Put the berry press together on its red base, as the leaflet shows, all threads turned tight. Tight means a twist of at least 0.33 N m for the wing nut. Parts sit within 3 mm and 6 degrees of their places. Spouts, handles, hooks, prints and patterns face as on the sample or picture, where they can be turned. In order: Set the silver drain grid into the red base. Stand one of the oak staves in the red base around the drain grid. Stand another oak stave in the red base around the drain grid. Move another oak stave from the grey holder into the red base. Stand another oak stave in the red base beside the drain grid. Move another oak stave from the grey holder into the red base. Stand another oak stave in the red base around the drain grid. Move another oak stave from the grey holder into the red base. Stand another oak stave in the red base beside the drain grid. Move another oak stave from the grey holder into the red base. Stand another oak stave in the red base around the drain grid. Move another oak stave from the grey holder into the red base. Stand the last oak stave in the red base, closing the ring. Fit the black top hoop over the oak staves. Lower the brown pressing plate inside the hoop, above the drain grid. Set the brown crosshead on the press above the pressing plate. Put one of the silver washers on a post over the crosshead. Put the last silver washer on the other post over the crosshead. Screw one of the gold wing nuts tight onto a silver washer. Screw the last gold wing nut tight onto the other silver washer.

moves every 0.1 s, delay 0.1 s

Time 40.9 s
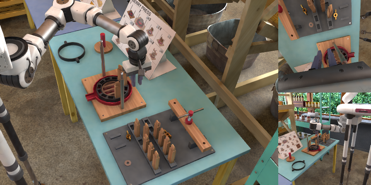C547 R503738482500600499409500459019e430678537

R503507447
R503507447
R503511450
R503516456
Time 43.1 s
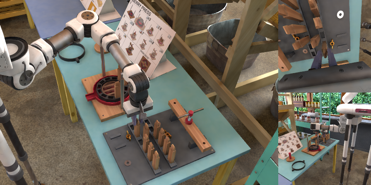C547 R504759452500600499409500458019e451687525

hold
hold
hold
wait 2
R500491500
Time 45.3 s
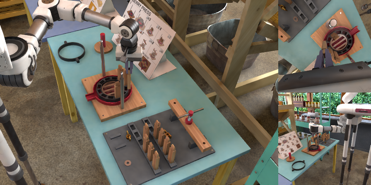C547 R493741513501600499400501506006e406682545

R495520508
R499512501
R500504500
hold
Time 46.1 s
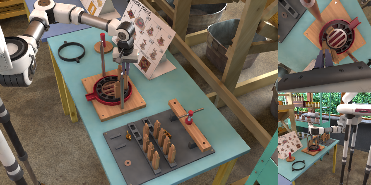C547 R491749517500600499400500510006e405686545

R500510499e501506500
R500512500
R500516500
R500517501
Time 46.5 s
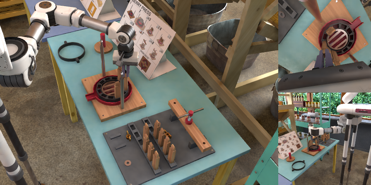C547 R491754516500600499400500510006e405689545

R500516500
R500513500
R500512500
R500507501
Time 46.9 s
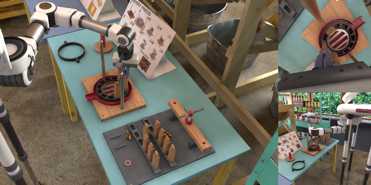C547 R491755516500600499400500510006e405690545

R500503500
R500501500
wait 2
R500501500500501500510
hold
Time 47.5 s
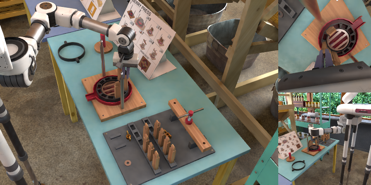C547 R491755516500600499400500510006e405689545

R500501500500500500500
hold
hold
hold
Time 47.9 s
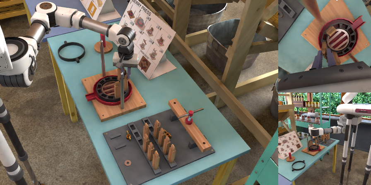C547 R491755516500600499400500510016e405689545

R500495500
R500486501
R502477498500499500503
R506471494500498500500
R514472484500496500500
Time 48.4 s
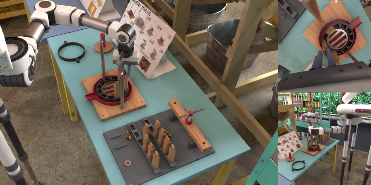C547 R491748516500600499400500509016e406685545

R524475473500493500500
R529480464500491500500
R530485459500490500500
R526490455500489500500
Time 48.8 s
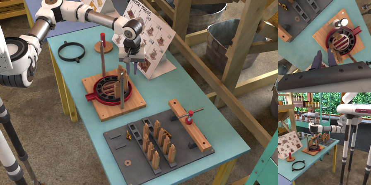C547 R501739504500600499400500499019e420680541

R521495451500489500500
R516500449500490500500
R512505449500490500500
R510507448500489500500
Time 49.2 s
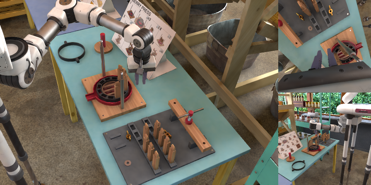C547 R508737483500600499401499484019e435678535

R509508448500489500500e534504482
R509508448500490500500
R509508448500490500500
R508510451500490499500
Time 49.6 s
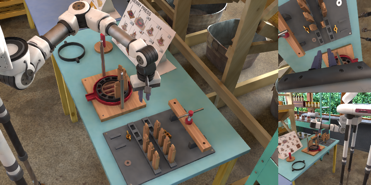C547 R511740462499600500405499469019e450679526

R507515457500491499500
R506519470499494500500
R503521485499497500500
R501517496
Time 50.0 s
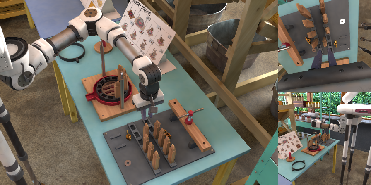C547 R513747446499600499409499459019e459681518

hold
R500501500500500500500
hold
hold
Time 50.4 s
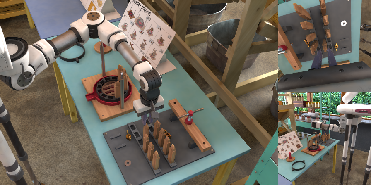C547 R513750446500600499409499458019e459682518

R500506500
R499513500500499500500
R499517500
R500516500
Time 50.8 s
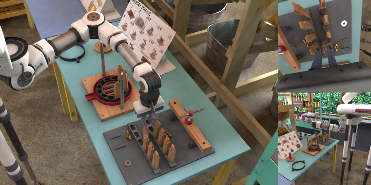C547 R513753446500600499410499457019e459684518

R500515500
R500512500
R500507500
R500503500
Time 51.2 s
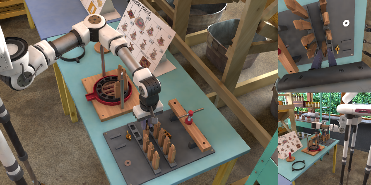C547 R513759446500600499410499457019e459687518

hold
R500500500500500500481
hold
hold
hold
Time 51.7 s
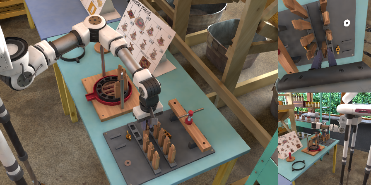C547 R513759446500600499410499457019e459687518

hold
hold
hold
hold
R500490500
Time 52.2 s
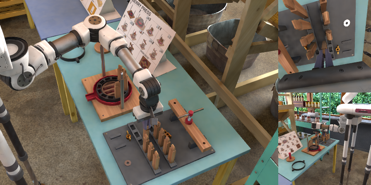C547 R513759446500600499410499457006e459687518

R500479501500501500500
R498471509500504500500
R496470518500509500500
R493476530500514500500
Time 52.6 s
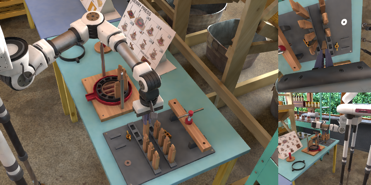C547 R512749449500600499407500463006e456682521

R490482539500517500500
R489486545500519500500
R489487545500520500500
R489487545500520500500
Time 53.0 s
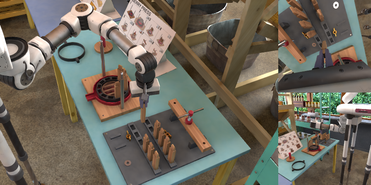C547 R509742467500600499401500489006e444679530

R489487545501520500500e468501518
R488487545501520500500e468501516
R488488544500520500500
R484492543500520500500
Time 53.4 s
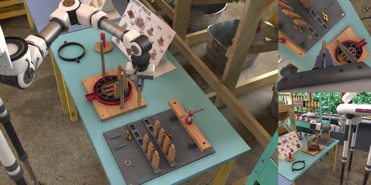C547 R505737485500600499401501517006e430679538

R480496541500520500500
R474503537501520500500
R470509534501520501500
R470517529500519501500
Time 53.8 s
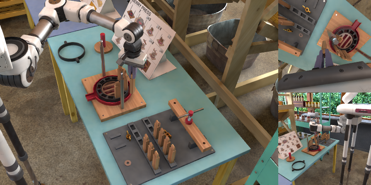C547 R495738501500600499410501544006e414681543

R473522525500516500500
R483524515500510500500
R493522506500505500500
R499514501
